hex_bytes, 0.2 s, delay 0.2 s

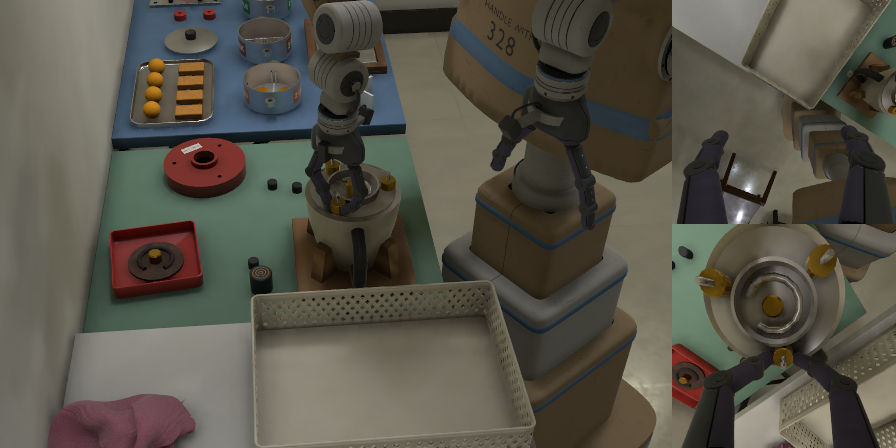R 1 931 1142, -1 100 0, 79 0 -61, 19, tips 0 -19 146, 0 17 146. L 256 722 911, 0 100 0, -63 0 78, 126, tips 0 75 146, 0 -74 147. Base. Camera 1103, 0 65 76, 100 0 0

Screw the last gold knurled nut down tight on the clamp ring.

7CC7CF6C87FE80478C8318007288018008EF802800800800800800800000800800800800800800800800800
